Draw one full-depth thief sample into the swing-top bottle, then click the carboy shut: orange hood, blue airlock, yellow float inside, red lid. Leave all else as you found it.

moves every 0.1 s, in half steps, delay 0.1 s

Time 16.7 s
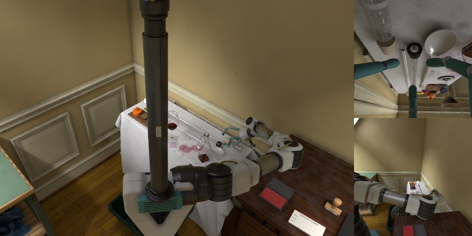C540 R576800565448571547416466458054t500466699i529516699m471516699e613708447

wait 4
R495494496
hold
hold
hold
R500498497
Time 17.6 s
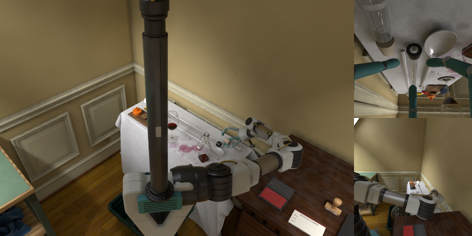C540 R576801565448571547416466458054t500466699i529516699m471516699e613708447

R500512500t500505500i496498500m504498500
R502530504t500508500i494497500m506497500
R501548508t500511500i491495500m509495500
R503556510t500505499i493496499m507496499
R501554506t500501500i500500501m500500501
R500548503t500501500i499500500m501500500
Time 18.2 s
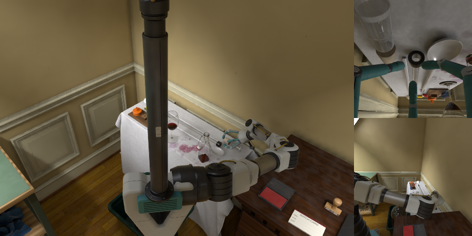C540 R577808566448571547416466458033t500477699i520511699m480511699e610712450

R497542498t500506499i494497499m506497499
R495536494t500500501i499500500m501500500e480524517
R490522490t500496501i503501501m497501501
R488510486500500500500t500496501m496502501
R484504481t500490500i507504500m493504500
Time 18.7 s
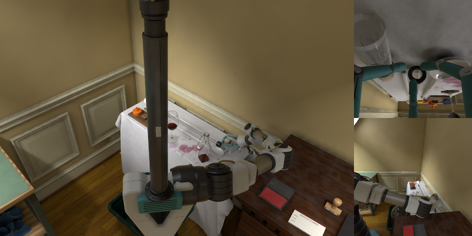C540 R576816567448571547416466458030t500480699i519511699m481511699e607717453

R484500481t500489500i507504500m493504500
R484498478t500489500
R486494482t500492500
R491488496t500496500i501501500
R498482509t500501500
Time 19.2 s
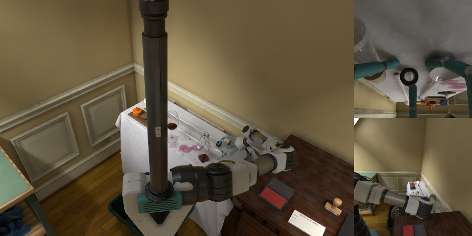C540 R574817563448571547416466458052t500465699i527515699m473516699e608716451

R499480522t500503500
R493482527t500503500
R483488530
R475496524
R475502521
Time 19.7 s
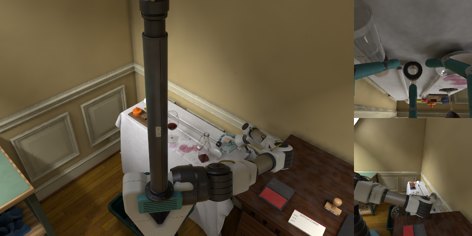C540 R573815567448571547416466458051t500468699i527516699m473516699e607716453

R477506515
R483510510
R486512505
R492510501
Rt500499501
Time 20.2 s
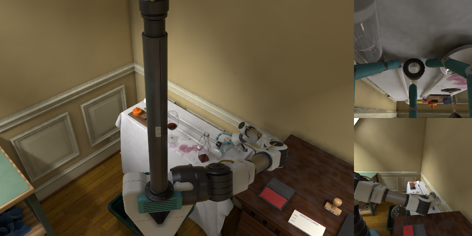C540 R569817571448571547416466458050t500469699i527516699m473516699e603718457

hold
Rt500501501i498499500m502499500
Rt500506500i493496500m507496500
R497500498t500511500i490494500m510494500
Rt500511500i490494500m510494500
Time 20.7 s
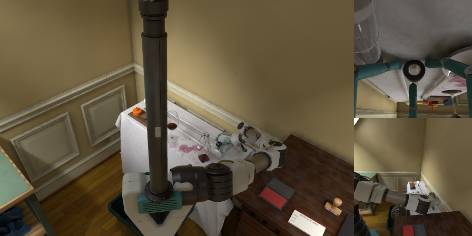C540 R569818571449572547415467458043t500473700i525514699m476514699e603719457

Rt500503499i495497498m505497498
Rt500509496i486491494m514492494
Rt500516493i477486490m523487490
Rt500518494i477487491m523487491
Rt500518494i476487490
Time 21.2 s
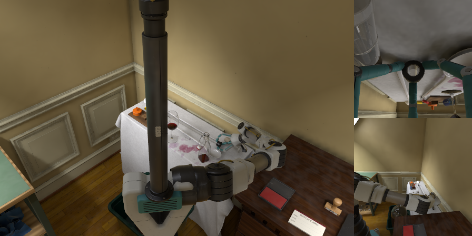C540 R568818572448571547416466458033t500477699i521512699m480511699e602719457

Ri475487490
Rt500518494i475486490m523486491
Ri474486490
Rt500519494m524486491
hold
Ri474485489
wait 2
R497474498500500493500e505480504
R494450498501498486500e516456499
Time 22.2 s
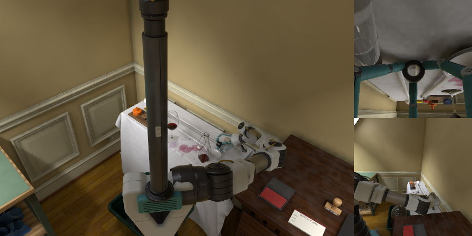C540 R568818572448571547416466458033t500478698i521512699m481512698e602719457

R493414500503498475500
R492392497502496467500
R490376497503496462500
R487368498501496461500
R486366499501496461500
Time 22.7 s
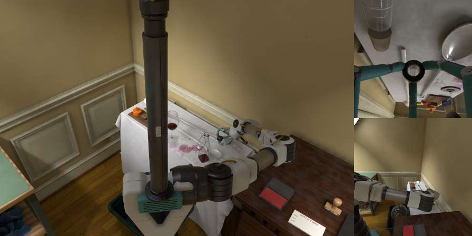C540 R568803572459578547412480456033t500478698i520512699m481511698e608706454

R487364500501496461500e509446494
R489364502501494461500e503450500
R487364500503492462500e497452508
R486366502503490462500e493458510
R484366501501490461500e486458519
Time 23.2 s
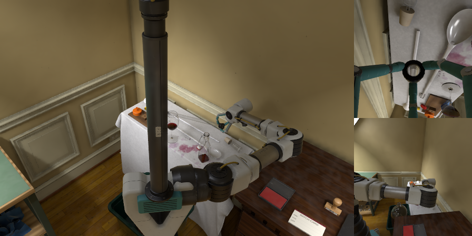C540 R567776572479586547412504453033t500478698i520512699m481511698e611694452

R486366502500488463500e482458521
R486366502499486462500e477454525
R485366504499486462500e470448530
R483368503499484462500
R482368504500482460500
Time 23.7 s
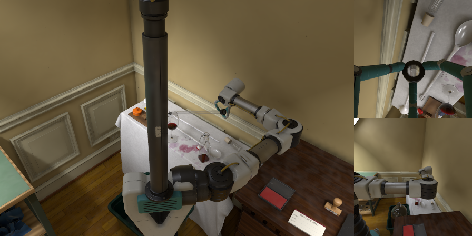C540 R566750573498589546421527445032t500478698i520512699m480511699e608685456

R482368504498480459500
R481370506497480458500
R478372506495478459500e449442535
R478378506494476458500e445440534
R478384506494476458500e446442530
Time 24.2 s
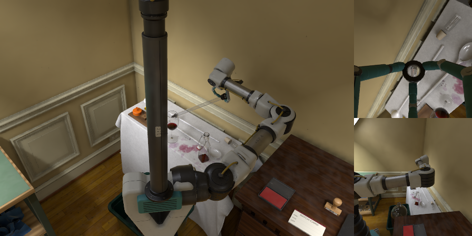C540 R564724575517588545440545434032t500479698i520512699m480511699e599674464

R478390506493474460500e444446528
R477396508491474461500e445450524
R478404509490472460500e445452521
R478410509489472462500e442454522
R476414509489470462500t500517494i475483489m525487490e444458518
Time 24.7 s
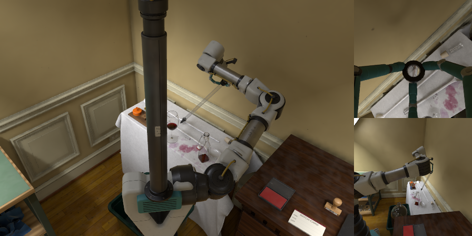C540 R561702577533583544467554422032t500479698i520512699m480511699e587662470

R472416507487470463500e444458516
R466420499486470465500
R460422493485470467500
R450424483484468468500
R442426474484468468500
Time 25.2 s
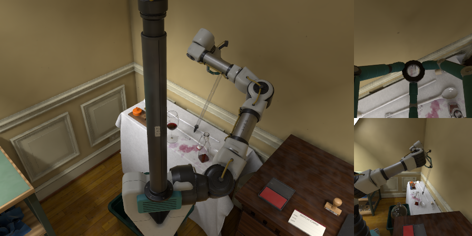C540 R556685578544578544499550413032t500478698i520511699m481512698e576652474

R427430468484468471500
R409436465485468474500
R387452464487472480500e436462502
R372468465492478487500e428452496
R363484466496484495500e424456499
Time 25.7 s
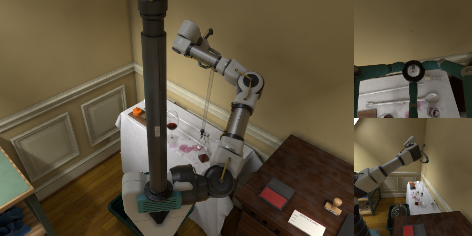C540 R541671574549574546528537411032t500478698i520511699m481512699e564644475

R362492468498486499500e426470503
R361498469500488500500e427484508
R363500471500488500500e423490510
R361500472500488500500e418494509
R361502469499486502500e417496508
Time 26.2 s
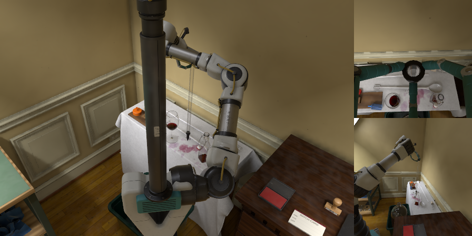C540 R513670569546574550538534414032t500478698i520512699m481512699e549637475

R364514469496486502500
R370528471494484501500
R383544473490484500500
R396558476487484500500t500517495i474485489m524486490
R412572477484484501500e454528516
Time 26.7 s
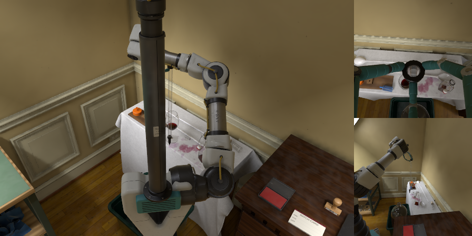C540 R486674564541575552546532417032t500478698i520512699m481511699e532638477

R423580480484484501500e464532515
R433588480483484503500e469536519
R437592481482484501500e470542520
R446590482482484501500e475542521
R452586484484486501500e479540519
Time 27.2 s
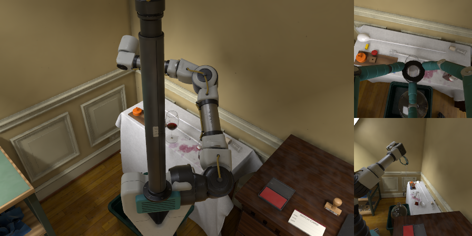C540 R469691560534581547555523420032t500478698i519512699m480511699e524644481

R465574484487490500500
R476560485492494501500
R486550485
R492544487
R496544485i475483489m526488490
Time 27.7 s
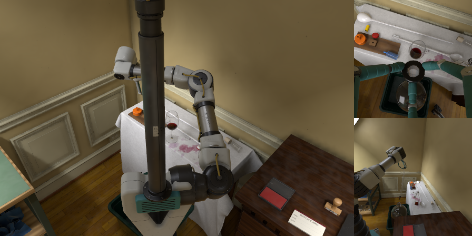C540 R462707558531585542560517422032t500478698i519512698m480511699e521651484

R500542487
R500538487
R498532489
R497522490
hold
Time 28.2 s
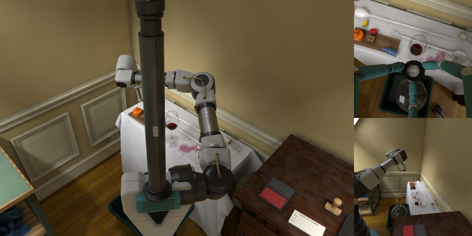C540 R462716556530586542560517422032t500478698i520512699m481511699e523654486

hold
hold
hold
hold
hold
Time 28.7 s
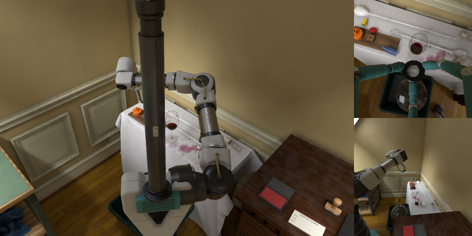C540 R462717555530586542560517422032t500478698i520512699m481511699e523655486

R500498497
hold
hold
R500500497
R501504498498498499500
R504508498
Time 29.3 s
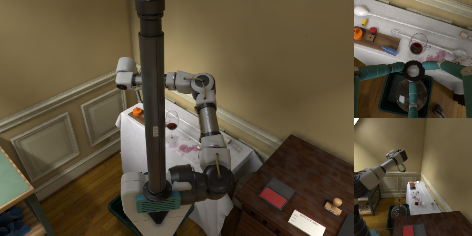C540 R462718555530586542560517422032t500478698i520512699m481511699e523655486

R504510498
R504512498497500500500
R504512498t500516496m525486490e502502501
R502512497e503506502
R501512496e504504501
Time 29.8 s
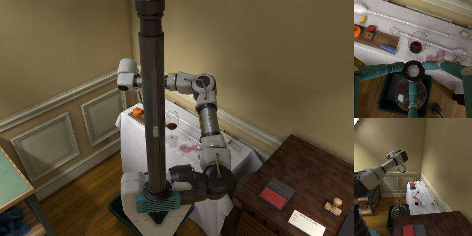C540 R463721556530586541561515422032t500478698i520511698m481511699e524656487

R499512494
R499512494
R498512493
R498512493500498500500
R498512493
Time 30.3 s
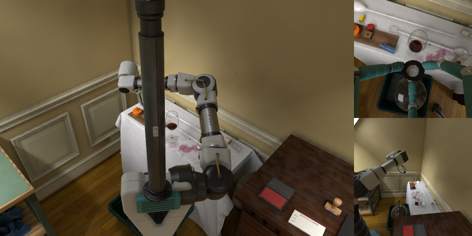C540 R463724555530586541561515422032t500478698i520511698m480511699e525657487

R499512494
R500510493
R499510492
R497510490
R498510489
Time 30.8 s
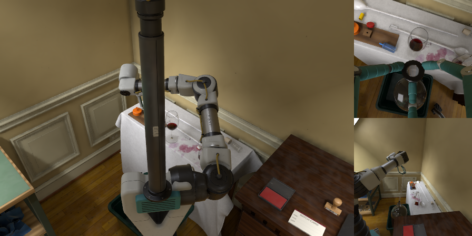C540 R463726554530586541562515423032t500478698i520511698m480511699e526658487

R500510490
R500510490
R500510490
R498510489
R500510487
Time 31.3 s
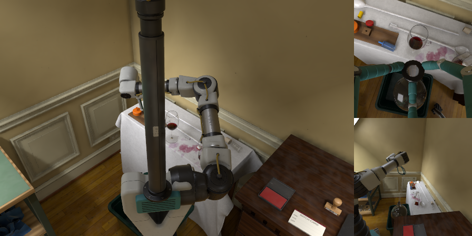C540 R463729553530586541562515423032t500478698i520511698m480511699e527659488

R500510487
R500510487
R498510489
R498510489
R498510489
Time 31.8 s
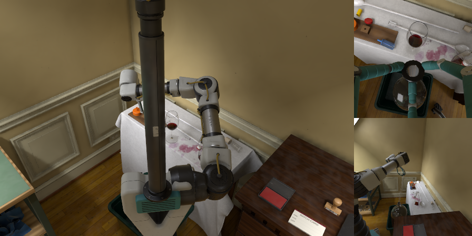C540 R463732551530586541562516423032t500478698i520511698m480510699e528660488

R498510489
R498510489m526488490
R499512492
R499512492
R499512494
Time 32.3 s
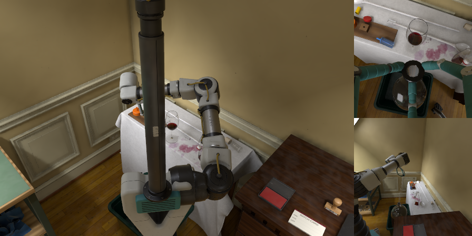C540 R464734549530586541562516423032t500478698i520511698m480510699e528661489

R499512494
R499512494
R499512492
R499510492e496504502
R498506493i476483489m526489490e498498499
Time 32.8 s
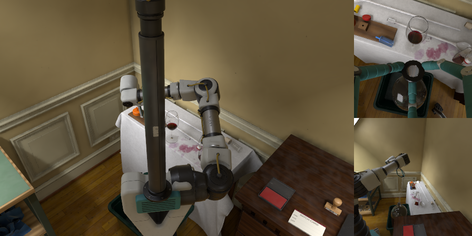C540 R464737549530586541561516423032t500478698i520511698m480510699e528662489

Re498498499
R498500496497500500500
hold
hold
R498500496
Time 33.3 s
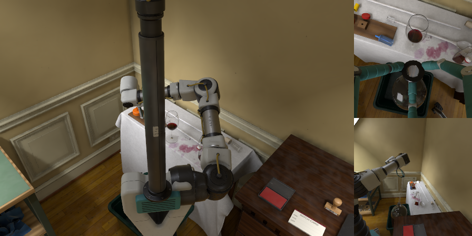C540 R464738548530586541561515423032t500478698i520511698m481510699e528662489

R498514486503500500500
R499532474504502501500
R500554463507502500500
R500570456509502502500
R500590446512500501500
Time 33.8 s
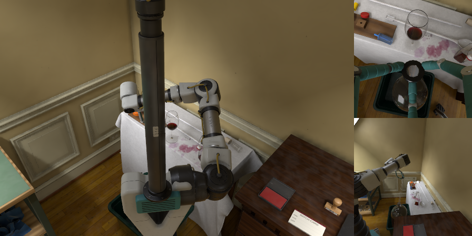C540 R464744545530585543561518423032t500478698i520511698m481511699e529664489

R502606440512500501500
R504628434510502500500t500518495i471486489m519491493e489560514
R504644444511504498500t500520493i471489490m517488493e478572513
R501636451513506500500e467576511
R499636457513510500500e464584508
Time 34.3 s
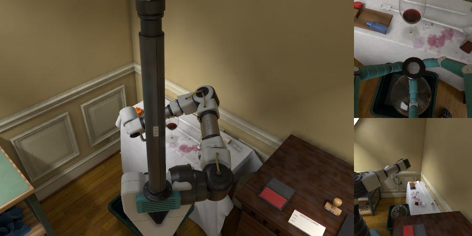C540 R464768534530581550560524424030t500478698i524510698m486509696e528674492

R498640469510514500500t500518494i472486490m518488493e459592505
R497642478509516502500e453598500
R497642480507518500500
R499642482508518499500
R497642483508516499500
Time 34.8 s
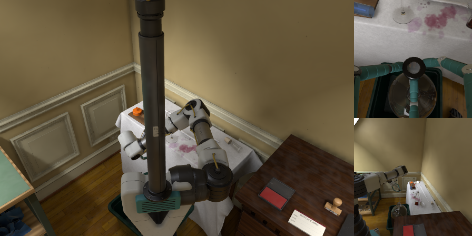C540 R464796528536579551551529419031t500478698i525509699m487510696e519692493

R499642484508516499500
R497640483507516500500e467630468
R497638483507516500500e470636460
R499626484507516500500e482636454
R501610488507512500500i471485489e482616454
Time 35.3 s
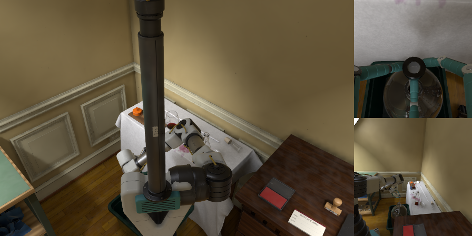C540 R464826525542577548541531414031t500478698i525509699m487510696e511717488

R500586493506508499500
R501568496
R501558498e488554469
R503552500503500500500e497556468
R503548500m519489493e497552470
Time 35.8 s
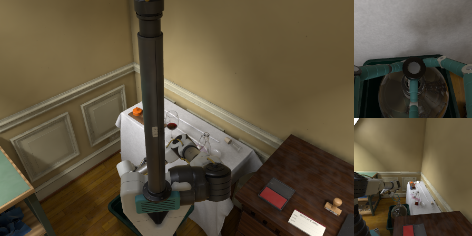C540 R464843523545576548537533413030t500478698i525509699m487510696e507734480

R503540502e493538475
R503526502
hold
Rt500516495i472483489
hold
